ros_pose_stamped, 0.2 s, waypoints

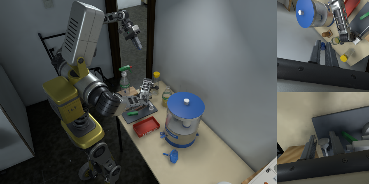R 514 23 29, 4 17 -99, -22 -96 -17, 33. L 463 25 518, 4 -64 -76, -8 76 -65, 12. Base. Camera -265 -782 1151, 49 55 -68, 74 -67 -1
right_pose: {position: {x: 0.5138, y: 0.0232, z: 0.0286}, orientation: {x: -0.990, y: 0.113, z: -0.009, w: 0.085}}
right_gripper: {position: 0.0330}
left_pose: {position: {x: 0.4627, y: 0.0249, z: 0.5184}, orientation: {x: -0.043, y: 0.938, z: -0.344, w: 0.005}}
left_gripper: {position: 0.0120}
base: {forward: 0.0000, left: 0.0000, turn_left: 0.000}

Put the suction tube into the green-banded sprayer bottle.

right_pose: {position: {x: 0.5134, y: 0.0233, z: 0.0286}, orientation: {x: -0.990, y: 0.114, z: -0.009, w: 0.085}}
left_gripper: {position: 0.0072}
